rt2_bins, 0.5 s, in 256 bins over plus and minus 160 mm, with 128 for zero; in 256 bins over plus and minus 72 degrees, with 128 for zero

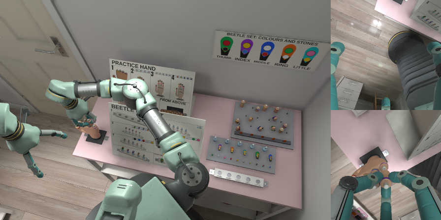R 569 -77 199, -8 -9 -99, -92 39 4, 12, tips 0 -14 146, 12 7 146, -13 8 146. L 442 101 397, 0 0 -100, 0 -100 0, 142, tips 0 82 147, 71 -41 147, -71 -41 147. Base. Camera -84 -89 1149, 43 -25 -87, -63 -77 -8

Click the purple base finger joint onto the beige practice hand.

0 127 125 121 134 124 127 222 128 128 128 128 128 128 128 128 128 128 128 128 128 128 128 0 128 128 128 128 128 128 128 128 128 128 128 128
